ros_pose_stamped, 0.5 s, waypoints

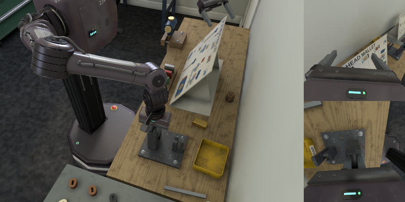R 530 -164 85, 0 0 -100, -96 -28 0, 16. L 517 362 310, 80 -40 -45, -47 -88 -4, 110. Base. Camera 821 -603 878, -38 54 -75, 82 57 0
right_pose: {position: {x: 0.5296, y: -0.1641, z: 0.0851}, orientation: {x: 0.799, y: -0.602, z: 0.001, w: 0.001}}
right_gripper: {position: 0.0155}
left_pose: {position: {x: 0.5167, y: 0.3616, z: 0.3104}, orientation: {x: 0.824, y: -0.216, z: 0.513, w: 0.110}}
left_gripper: {position: 0.1100}
base: {forward: 0.0000, left: 0.0000, turn_left: 0.000}

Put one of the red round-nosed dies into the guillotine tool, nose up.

right_pose: {position: {x: 0.5289, y: -0.1631, z: 0.0611}, orientation: {x: 0.799, y: -0.601, z: 0.001, w: 0.002}}
right_gripper: {position: 0.0067}
left_pose: {position: {x: 0.5165, y: 0.3618, z: 0.3104}, orientation: {x: 0.823, y: -0.216, z: 0.513, w: 0.109}}
base: {forward: 0.0000, left: 0.0001, turn_left: 0.000}
